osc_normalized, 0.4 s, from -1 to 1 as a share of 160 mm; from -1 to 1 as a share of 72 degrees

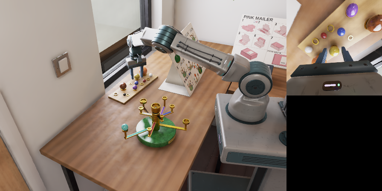R 605 -357 36, 0 0 -100, 86 52 0, 48. Base. Camera 338 831 758, 16 -80 -58, -98 -17 -3

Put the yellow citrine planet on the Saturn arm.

[0.000, 0.000, 0.000, 0.000, 0.000, 0.000, 0.99, 0.000, 0.000, 0.000]
